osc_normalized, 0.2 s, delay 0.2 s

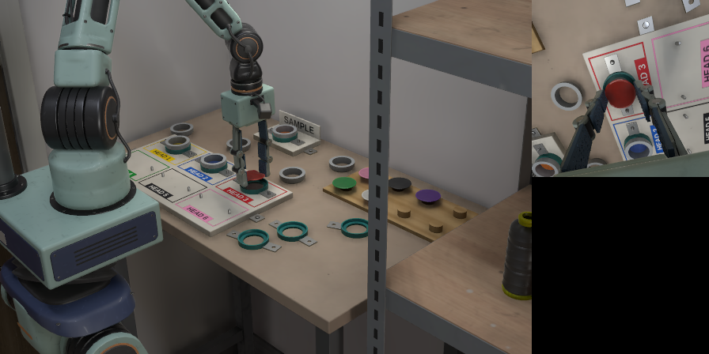R 419 52 54, 1 -1 -100, -100 -2 -1, 48. Base. Camera -537 -1224 876, 54 70 -47, 77 -63 -5

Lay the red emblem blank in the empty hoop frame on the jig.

[0.003, -0.004, -0.023, 0.000, 0.000, 0.000, 0.30, 0.000, 0.000, 0.000]
